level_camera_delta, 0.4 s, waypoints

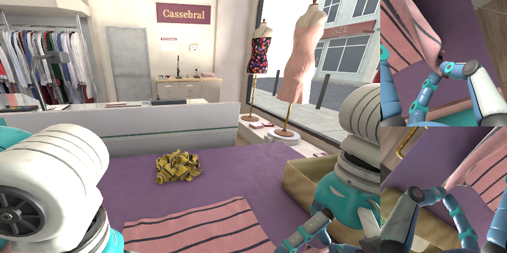R 225 272 172, 0 100 -1, -22 1 98, 0, tips 0 -5 122, 96 0 108, 0 8 122, -96 0 108. L -114 300 111, -1 100 1, 46 2 -89, 0, tips 0 3 120, 92 0 112, 0 -10 122, -96 0 109. Base. Head -12 22. Camera 1222, 0 38 93, 100 0 0

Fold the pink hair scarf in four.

R500500501t500507496i500500500m500490495r500500500 L500501501500500500500t500495497i501500498m500510495r499500499 B500500500
